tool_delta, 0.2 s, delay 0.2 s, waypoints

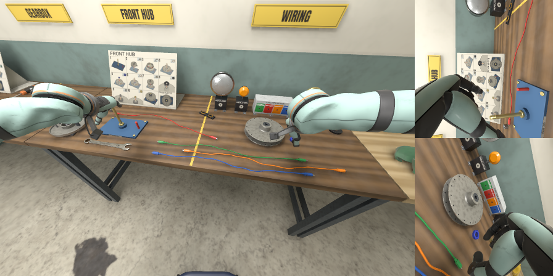R 288 330 328, 37 93 -6, 17 0 99, 14, tips 14 21 91, 14 58 91, 6 37 62. L -350 284 414, -50 76 41, -47 16 -87, 60, tips 13 11 103, 13 -88 104, 5 -37 63. Base. Head 0 31. Camera 465, 0 70 71, 100 0 0

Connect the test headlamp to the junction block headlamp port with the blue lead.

R500500500500500500499t500500500i500500500m500500500 L500500500500500500501t500500500i500499500m500500500 B499497412 E499500
